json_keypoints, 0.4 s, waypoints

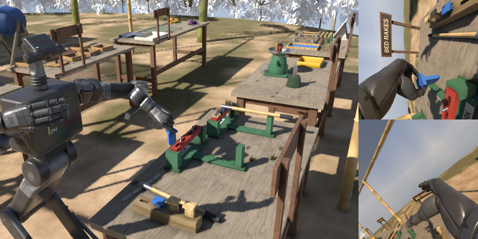R 387 -307 585, 30 96 -1, 92 -28 28, 96, tips 15 -12 123, 21 106 124, 4 106 125, -13 107 122, -28 104 102. L 449 296 241, 34 51 -79, -83 56 0, 20, tips 15 -22 124, 15 -69 125, 6 -45 62, -10 -43 56, -22 -42 50. Base. Camera 1130 -986 945, -40 82 -41, 90 43 -2
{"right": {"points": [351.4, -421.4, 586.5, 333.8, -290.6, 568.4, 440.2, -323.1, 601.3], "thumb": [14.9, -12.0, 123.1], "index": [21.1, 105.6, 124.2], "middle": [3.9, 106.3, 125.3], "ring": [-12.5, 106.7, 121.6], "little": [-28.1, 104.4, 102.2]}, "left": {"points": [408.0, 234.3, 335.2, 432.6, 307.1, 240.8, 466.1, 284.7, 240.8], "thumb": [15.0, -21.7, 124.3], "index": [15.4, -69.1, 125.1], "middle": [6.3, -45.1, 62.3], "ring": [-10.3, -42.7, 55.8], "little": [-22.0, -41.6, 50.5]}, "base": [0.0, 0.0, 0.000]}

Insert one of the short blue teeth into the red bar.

{"right": {"points": [351.3, -421.1, 586.8, 333.7, -290.3, 568.7, 440.1, -322.8, 601.6]}, "left": {"points": [435.8, 364.6, 347.3, 430.1, 439.4, 252.8, 455.2, 436.9, 252.7], "thumb": [16.1, -38.7, 121.1], "index": [17.5, -52.8, 121.1], "middle": [6.3, -45.1, 62.2], "ring": [-10.5, -42.9, 55.8], "little": [-21.3, -40.8, 51.0]}}
